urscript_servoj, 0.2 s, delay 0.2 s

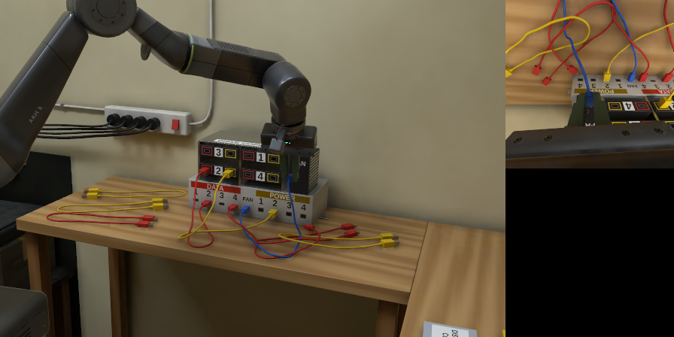R joints 51 48 54 21 64 -57, 502 -523 140, 42 0 -91, 2 100 0, 11. Torso joints 360. Camera -706 -683 494, 94 19 -27, 20 -98 2
servoj([0.8847, 0.8329, 0.9377, 0.3690, 1.1086, -0.9877])
rq_move(230)
set_torso([0.360])

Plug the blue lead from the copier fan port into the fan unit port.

servoj([0.8470, 0.8497, 0.9464, 0.3178, 1.0209, -0.8146])
rq_move(255)
